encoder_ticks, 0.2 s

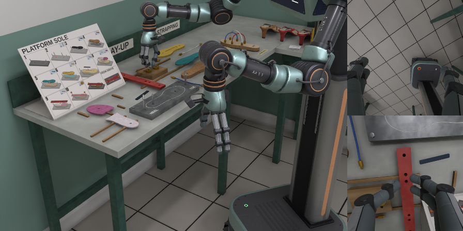R joints 18 33 79 39 -97 -40, 503 -437 906, 3 12 -99, 82 57 10, 16, tips 0 -17 146, 12 16 147, -12 16 146. L joints 25 16 90 16 -115 90, 528 333 972, 0 0 -100, 0 -100 0, 126, tips 0 75 145, 12 -74 147, -12 -74 147. Torso joints 816. Base. Camera 942 1284 1584, -27 -84 -47, -95 31 -2
2249,2429,2945,2495,946,1591,16,0,-17,146,12,16,147,-12,16,146,2333,2230,3074,2231,738,3073,126,0,75,145,12,-74,147,-12,-74,147,816,0,0,2048

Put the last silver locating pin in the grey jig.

2222,2527,2893,2588,1007,1597,16,0,-17,146,12,16,147,-12,16,147,2333,2230,3074,2231,738,3073,126,0,75,145,12,-74,147,-12,-74,147,816,0,0,2048
